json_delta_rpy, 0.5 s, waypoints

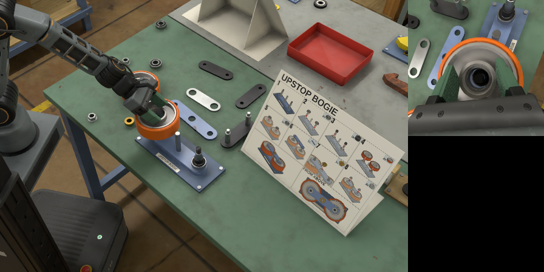R 186 -453 146, -1 -71 -70, -100 2 0, 60. Base. Camera -736 -820 1229, 61 15 -78, 23 -97 0

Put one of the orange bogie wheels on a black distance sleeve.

{"arm": {"position": {"x": -0.3, "y": 1.0, "z": -10.6}, "rotation": {"roll": -0.1, "pitch": 0.0, "yaw": 0.0}, "grip": 0.52}}
